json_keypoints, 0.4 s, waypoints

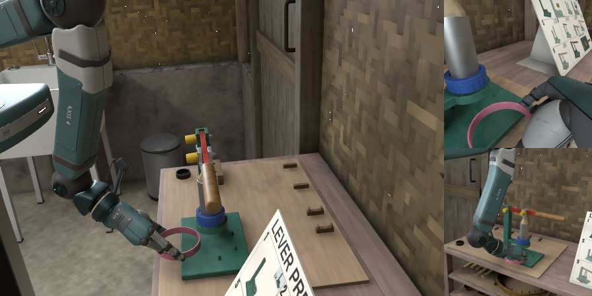R 473 -52 48, 54 39 -74, 59 -81 0, 59, tips 15 -4 125, 15 96 126, 6 44 63. Base. Camera 721 -727 584, -16 89 -42, 99 15 -7
{"arm": {"points": [408.4, -99.6, 136.7, 450.1, -20.3, 47.6, 496.8, -84.1, 47.8], "thumb": [15.1, -3.8, 124.8], "index": [15.1, 96.2, 125.6], "middle": [6.1, 44.3, 63.4]}, "base": [0.0, 0.0, 0.000]}

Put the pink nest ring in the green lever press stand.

{"arm": {"points": [440.1, -94.4, 132.8, 483.9, -20.0, 43.5, 522.9, -70.3, 43.5], "thumb": [15.2, 4.3, 126.1], "index": [15.3, 89.3, 127.2], "middle": [6.1, 44.4, 63.4]}}
